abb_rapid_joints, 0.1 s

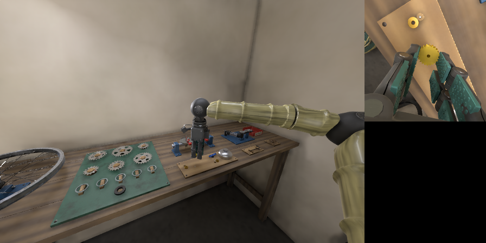R joints 125 51 73 114 114 91 2, 637 -205 85, 0 1 -100, 84 -54 0, 27. Torso joints 397. Base. Head -12 19. Camera 141 -20 437, 92 -20 -33, -21 -98 0
MoveAbsJ [124.9,51.1,73.2,113.8,114.1,91.1,2.4], vmax, fine, tool0;
g_MoveTo 27.0;
Set_torso [396.7];
Set_base [0.0,0.0,0.0];
Set_head [-12.1,19.4];

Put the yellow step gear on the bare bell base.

MoveAbsJ [124.4,48.8,74.2,108.0,114.4,93.4,-9.2], vmax, fine, tool0;
g_MoveTo 21.2;
Set_base [-0.1,0.0,0.0];
Set_head [-11.9,19.4];
